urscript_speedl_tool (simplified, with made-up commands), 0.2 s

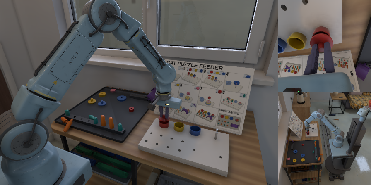R 93 449 686, 1 100 0, -90 0 43, 13. Base. Camera 532, -1 44 90, 100 3 0

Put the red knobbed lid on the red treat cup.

speedl(in_tool([0.003, -0.002, 0.007, 0.00, 0.00, 0.00]), a=5)
rq_move(255)
set_base([0.000, 0.000, 0.00])
